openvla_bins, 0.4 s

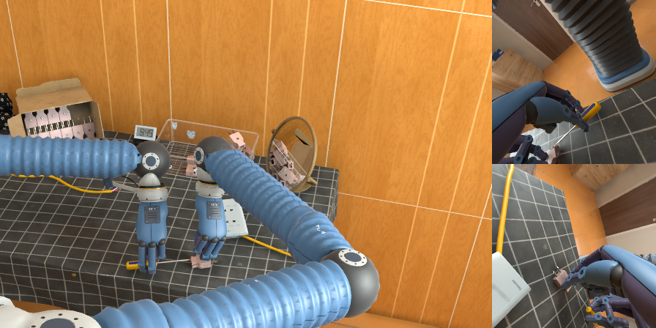R -99 198 1787, -32 67 67, 25 74 -62, 0, tips 16 36 144, 15 52 143, 6 35 76, -9 33 64. L -217 219 1761, -4 77 64, -11 -64 76, 11, tips 15 -28 144, 24 -55 143, 7 -52 142, -9 -36 58. Camera 1936, 3 -77 -64

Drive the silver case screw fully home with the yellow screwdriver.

128 129 129 128 128 128 0 128 128 128 128 128 128 128 128 128 128 128 128 128 128 128 128 128 128 1 128 128 128 128 128 128 128 128 128 128 128 128
